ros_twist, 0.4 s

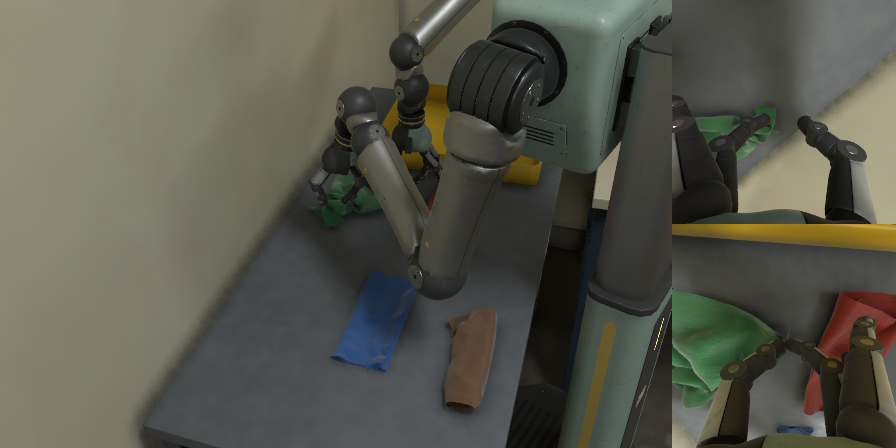R 449 -117 51, 0 1 -100, -90 -44 -1, 0, tips 0 -8 145, 23 85 143, 0 9 147, -23 78 145. L 479 130 129, 26 8 -96, 53 82 21, 31, tips 0 25 145, 23 -103 129, 0 -23 147, -23 -103 129. Base. Camera -328 1045 998, 53 -59 -61, -78 -62 -7

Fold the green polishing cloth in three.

right_twist: {linear: {x: 0.000, y: 0.001, z: 0.000}, angular: {x: 0.00, y: 0.00, z: 0.00}}
right_gripper: {position: 0.000}
right_thumb: {thumb_x: 0.000, thumb_y: 0.000, thumb_z: 0.000}
right_index: {index_x: 0.000, index_y: 0.000, index_z: 0.000}
right_middle: {middle_x: 0.000, middle_y: 0.000, middle_z: 0.000}
right_ring: {ring_x: 0.000, ring_y: 0.000, ring_z: 0.000}
left_twist: {linear: {x: 0.063, y: -0.051, z: 0.004}, angular: {x: 0.03, y: 0.11, z: -0.26}}
left_gripper: {position: 0.031}
left_thumb: {thumb_x: 0.000, thumb_y: 0.000, thumb_z: 0.000}
left_index: {index_x: 0.000, index_y: 0.000, index_z: 0.000}
left_middle: {middle_x: 0.000, middle_y: 0.000, middle_z: 0.000}
left_ring: {ring_x: 0.000, ring_y: 0.000, ring_z: 0.000}
cmd_vel: {linear: {x: 0.000, y: 0.000}, angular: {z: 0.000}}
